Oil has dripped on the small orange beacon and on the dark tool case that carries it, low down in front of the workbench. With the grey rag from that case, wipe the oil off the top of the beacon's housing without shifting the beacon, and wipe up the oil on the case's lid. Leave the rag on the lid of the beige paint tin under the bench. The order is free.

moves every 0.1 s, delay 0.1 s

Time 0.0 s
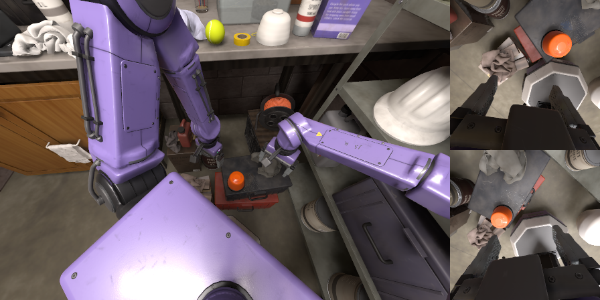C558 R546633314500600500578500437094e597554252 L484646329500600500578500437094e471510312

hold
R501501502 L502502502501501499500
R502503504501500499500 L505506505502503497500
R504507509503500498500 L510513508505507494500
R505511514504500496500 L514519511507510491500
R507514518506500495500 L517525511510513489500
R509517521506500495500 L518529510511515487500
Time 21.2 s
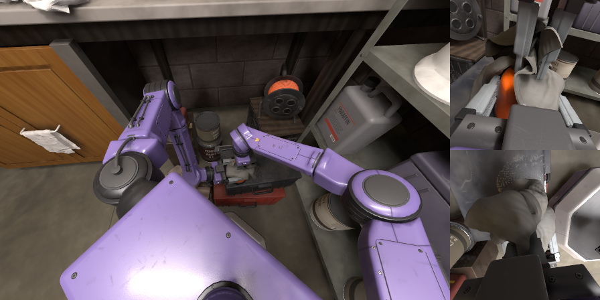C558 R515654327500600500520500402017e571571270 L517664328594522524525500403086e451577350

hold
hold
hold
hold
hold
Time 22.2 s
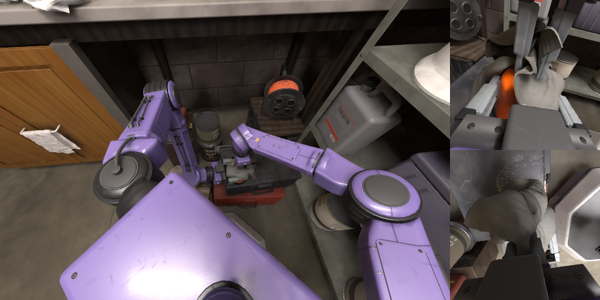C558 R515654327500600500520500402017e571571270 L517664328594522524525500403086e451577350

hold
hold
hold
hold
hold
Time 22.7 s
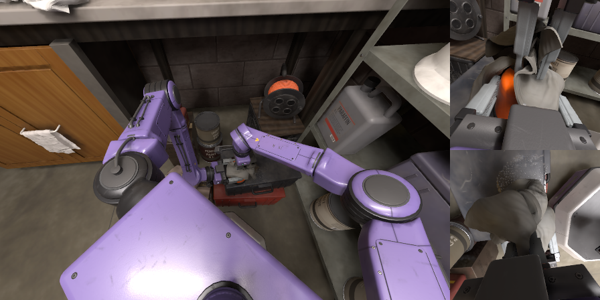C558 R515654327500600500520500402017e571571270 L517664328594522524525500403086e451577350

hold
hold
hold
hold
hold
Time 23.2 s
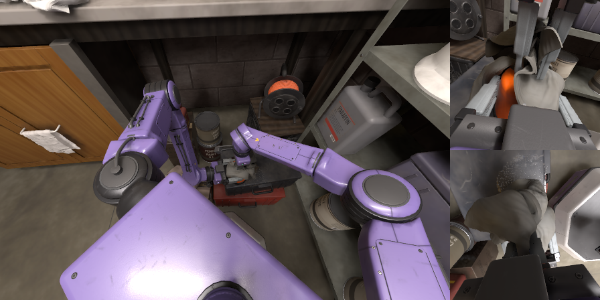C558 R515654327500600500520500402017e571571270 L517664328594522524525500403086e451577350

hold
hold
hold
hold
hold
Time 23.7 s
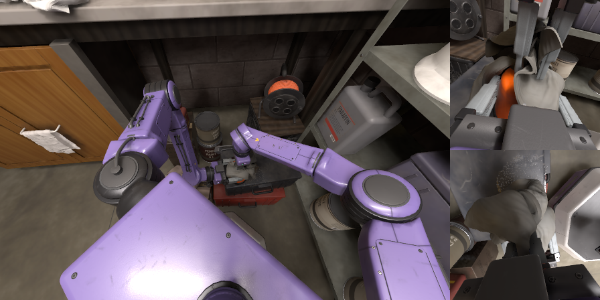C558 R515654327500600500520500402017e571571270 L517664328594522524525500403086e451577350

hold
hold
hold
hold
hold
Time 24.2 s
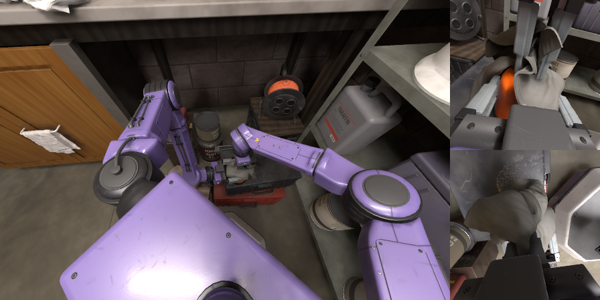C558 R515654327500600500520500402017e571571270 L517664328594522524525500403086e451577350

hold
hold
hold
hold
hold
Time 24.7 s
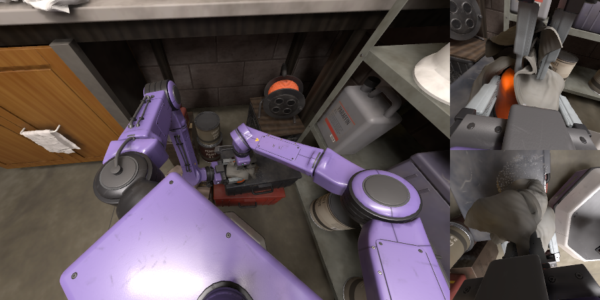C558 R515654327500600500520500402017e571571270 L517664328594522524525500403086e451577350

hold
hold
hold
hold
hold
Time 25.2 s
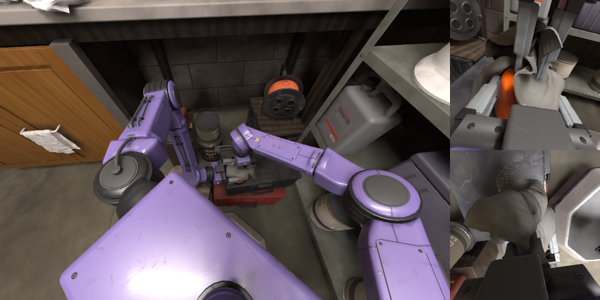C558 R515654327500600500520500402017e571571270 L517664328594522524525500403086e451577350

hold
hold
hold
hold
hold
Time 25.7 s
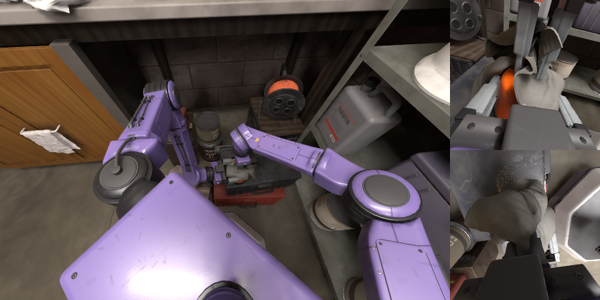C558 R515654327500600500520500402017e571571270 L517664328594522524525500403086e451577350

hold
hold
hold
hold
hold
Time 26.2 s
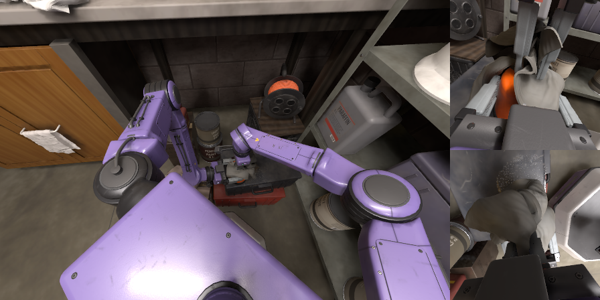C558 R515654327500600500520500402017e571571270 L517664328594522524525500403086e451577350

hold
hold
hold
hold
hold
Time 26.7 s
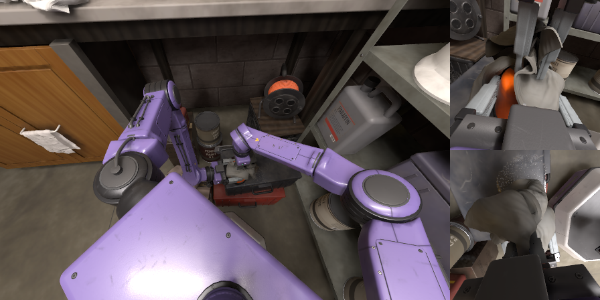C558 R515654327500600500520500402017e571571270 L517664328594522524525500403086e451577350

hold
hold
R502502500
R506502503
R512502507
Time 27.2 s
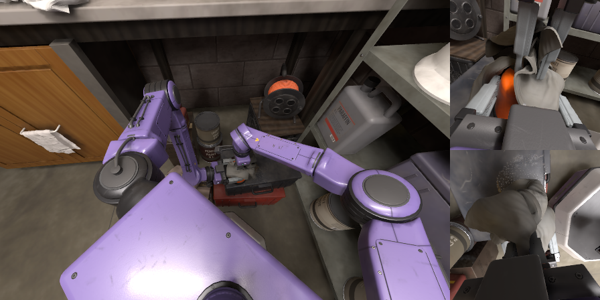C558 R515654327500600500520500402017e571571270 L517664328594522524525500403086e451577350

R522501515
R532499522
R540497528
R544497531502501500500
R542504531505501499500
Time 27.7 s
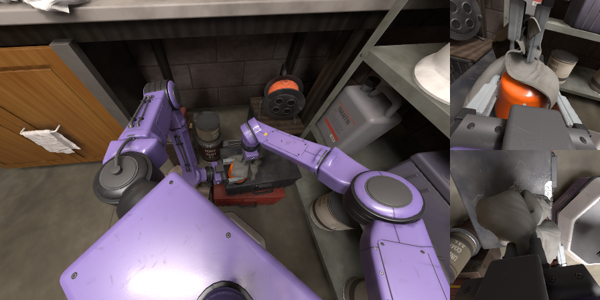C558 R527653335500600500520500402017e572572270 L517664327594522524525500403086e451577350

R539515530509501499500
R534528528513500499500
R530538525516500499500
R522544519514500499500
R515545513511500499500
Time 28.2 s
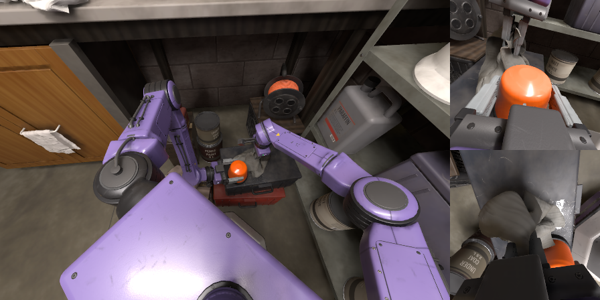C558 R539661345501599513520512403017e575577268 L517664327594522524525500403086e451577350

R508543507
R504539503
R501530501503500500500
R500522501
hold
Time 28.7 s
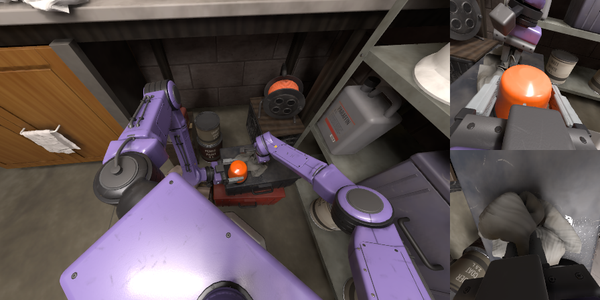C558 R542676347502598520520519404017e573587267 L517664327594522524525500403086e451577350

hold
R500507500
hold
hold
hold
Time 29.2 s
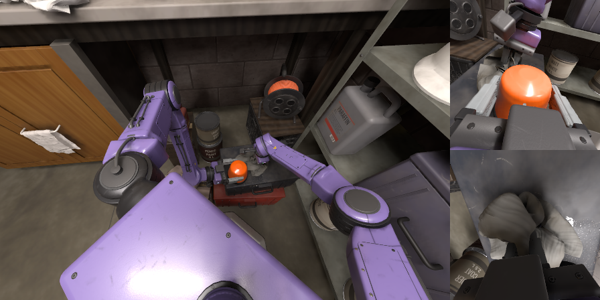C558 R542677348502598521520520404017e573588267 L517664328594522525525500403086e451577351

R500506499
R503504494
R506502488
R511502480
R514501472
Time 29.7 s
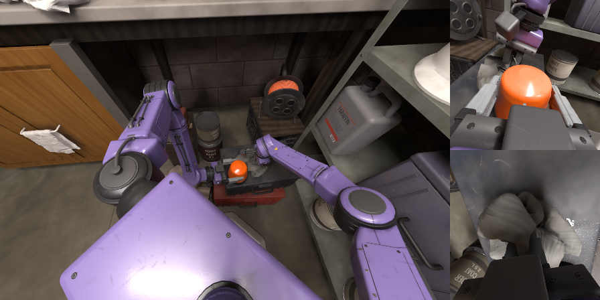C558 R543677346502598521520521404017e575587267 L517664328594522525525500403086e451577350

R514502466
R512503462
R509503460
R506503460
R500503461499502501500
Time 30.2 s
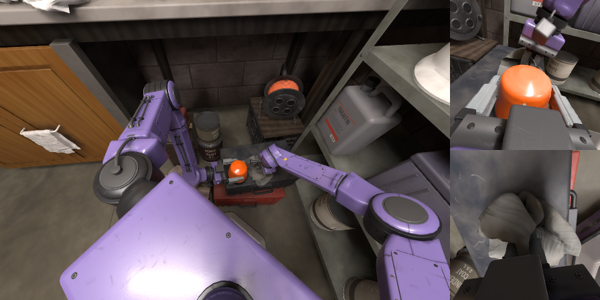C558 R547676334502598522520521404017e587583262 L517664328594522524525500403086e451577350

R494503465499503501500
R487503474499506501500
R483503485499507501500
R484503501
R488503515500501501500
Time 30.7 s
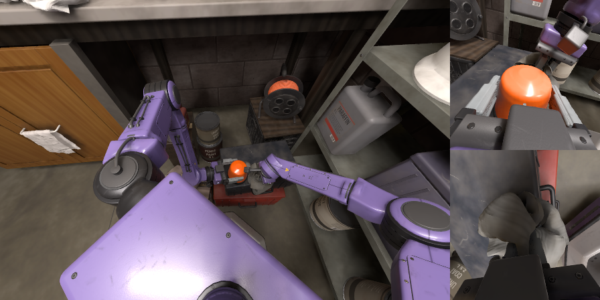C558 R544677324502598521514520403017e592580259 L517664328594522525525500403086e451577350

R492503526500497500500
R494502534500494499500
R494502537500492499500
R491502538501491499500
R487502537501490499500
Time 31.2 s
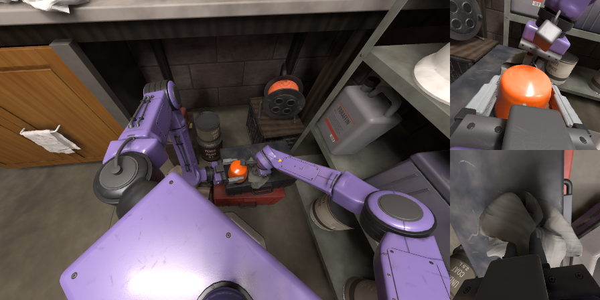C558 R541677334502598520520519404017e585583263 L517664328594522525525500403086e451577350

R482502536501490498500
R478503532501489498500
R475503526501487497500
R474503516501484497500
R475503506500482497500
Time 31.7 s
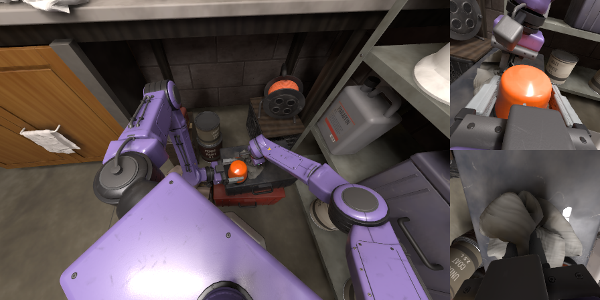C558 R535677346502598520533519408017e571587268 L517664328594522525525500403086e451577350

R481504496500485498500
R490504487500492499500
R501503479500502501500
R510503473499512503500
R516503468499518505500
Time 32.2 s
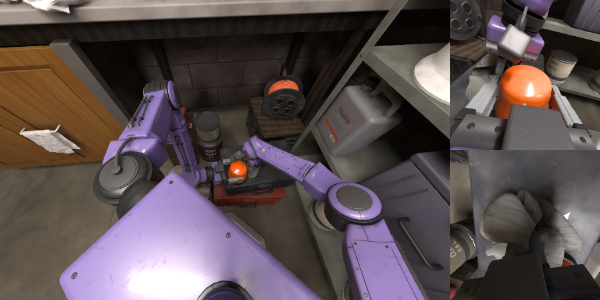C558 R531677344502597522544519412016e569586269 L517664327595522524525500403086e451577350

R516503464499522506500
R512503461499524506500
R508504459499525506500
R503504458499525506500
R500504460499524505500
